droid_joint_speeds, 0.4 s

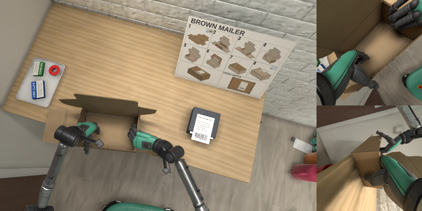R joints 55 17 -49 68 90 -46 -99, 627 47 886, 60 35 -72, -27 94 23, 4, tips 18 39 124, 20 59 123, 5 58 124, -13 57 121, -27 59 109. L joints 53 24 -24 81 35 -105 12, 558 229 915, -43 5 -90, -90 11 43, 87, tips 15 3 125, 21 -96 126, 4 -102 126, -12 -96 122, -28 -96 106. Torso joints 258. Base. Camera 504 -62 1874, 25 4 -97, 15 -99 0

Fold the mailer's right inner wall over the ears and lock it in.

[0.00, -0.01, 0.00, -0.02, 0.01, 0.00, -0.01, 1.00, 0.000, 0.000, 0.000, 0.000, -0.003, -0.001, 0.000, 0.000, 0.000, 0.000, 0.000, 0.000, 0.000, 0.000, 0.000, 0.37, -0.20, -0.11, -0.64, -0.06, 0.09, -0.15, 0.10, 0.001, 0.028, -0.004, 0.000, -0.014, -0.002, 0.000, 0.003, 0.000, 0.000, -0.012, 0.000, 0.000, -0.007, -0.004, 0.000, 0.000, 0.000, 0.000]
